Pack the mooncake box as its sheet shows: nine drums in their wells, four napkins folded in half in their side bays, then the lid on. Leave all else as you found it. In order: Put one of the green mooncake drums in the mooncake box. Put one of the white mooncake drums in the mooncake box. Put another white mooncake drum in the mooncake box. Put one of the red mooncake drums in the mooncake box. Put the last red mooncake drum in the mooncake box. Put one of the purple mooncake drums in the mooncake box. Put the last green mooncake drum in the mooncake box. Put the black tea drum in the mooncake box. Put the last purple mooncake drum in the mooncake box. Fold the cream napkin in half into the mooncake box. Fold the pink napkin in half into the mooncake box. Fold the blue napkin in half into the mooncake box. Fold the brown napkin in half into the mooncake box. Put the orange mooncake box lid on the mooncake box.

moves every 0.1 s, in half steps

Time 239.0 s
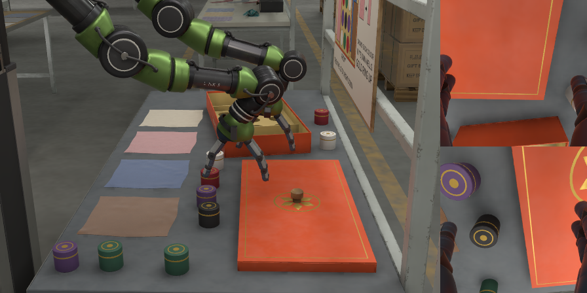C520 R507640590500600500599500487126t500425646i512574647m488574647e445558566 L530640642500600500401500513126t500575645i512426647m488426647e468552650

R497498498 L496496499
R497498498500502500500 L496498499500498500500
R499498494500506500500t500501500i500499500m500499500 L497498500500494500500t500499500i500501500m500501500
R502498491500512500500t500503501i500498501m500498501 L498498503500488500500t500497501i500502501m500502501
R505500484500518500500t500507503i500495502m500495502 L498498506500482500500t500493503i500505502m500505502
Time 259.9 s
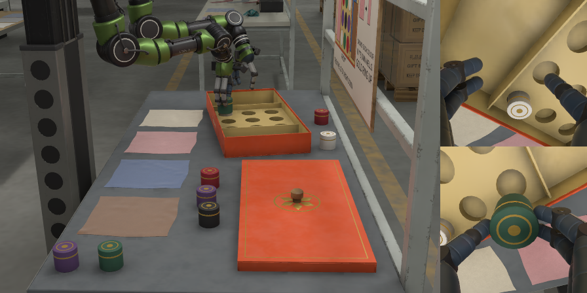C520 R504635746500600499469499405044t500469645i512530646m488530646e426577682 L524637808499600500565500424069t500544645i512458646m488458646e435579785

R512498605501470498500 L553478566501464498500
R511498581503476500500 L539482551501472498500
R506498558503484500500 L529486535501480498500
R503498532502490501500 L517490521501488498500
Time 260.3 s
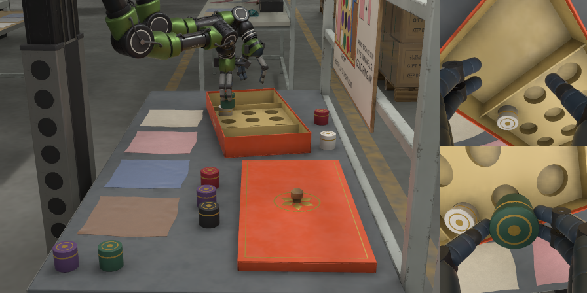C520 R506636761500600499484499401044t500469645i512530646m488530646e435573691 L532634818500600499577500436071t500545645i512457646m488457646e441577789

R499498517
hold
R497498500501498498500
R498496499
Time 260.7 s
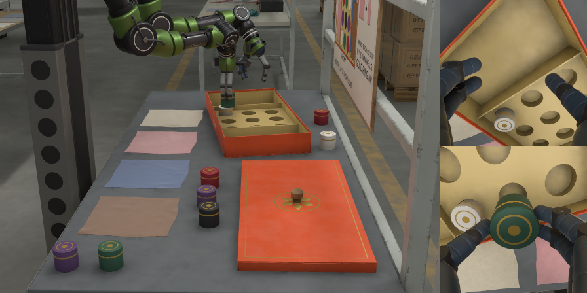C520 R507636763500600500486500401044t500469645i512530646m488530646e436572692 L533633819500600500579500438071t500545645i512457646m488457646e442577790

hold
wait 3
R498498496 L498496496
hold
R498498496
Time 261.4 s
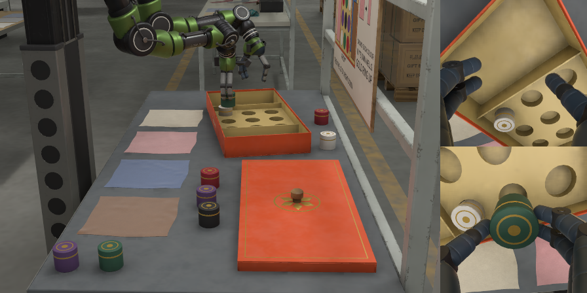C520 R507635763500600500487500401044t500469645i512530646m488530646e436572692 L533633819500600500579500438071t500545645i512457646m488457646e442577790

hold
hold
R498502499
R498508499
R498518499
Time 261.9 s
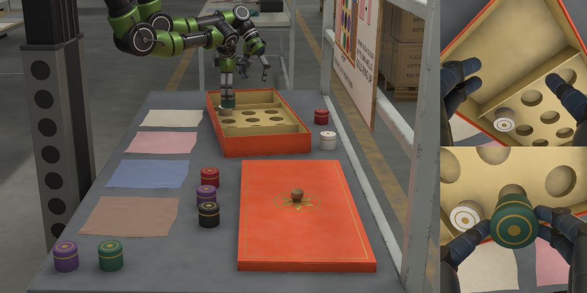C520 R507636763500600500487500401044t500469645i512530646m488530646e436572692 L533633819500600500579500438071t500545645i512457646m488457646e442577790

R500528500
R500538500
R500546500
R497546500
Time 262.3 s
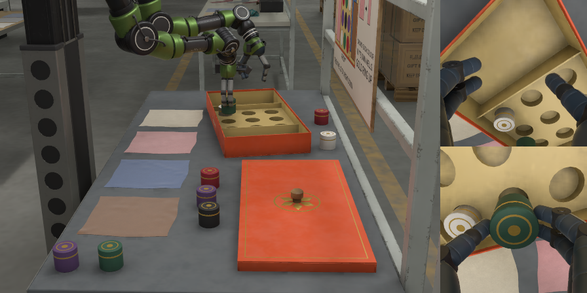C520 R507643763500600500487500401044t500469645i512530646m488530646e437572693 L533633819500600500579500438071t500545645i512457646m488457646e442577790

R498542499
R497532498500500500500
R498522499
hold
